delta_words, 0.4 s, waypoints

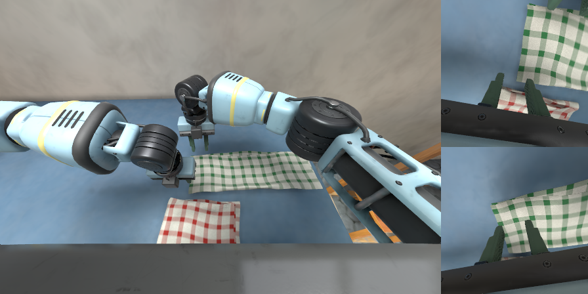R -75 424 333, 0 99 -14, 100 1 9, 36. L -122 425 207, 0 98 18, 100 0 0, 36. Base. Head 0 52. Camera 1307, 0 78 62, 100 0 0

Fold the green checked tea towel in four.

R left 35 down 41 near 9 cw 2 L right 18 down 41 away 1 ccw 3 B500500500 E499499
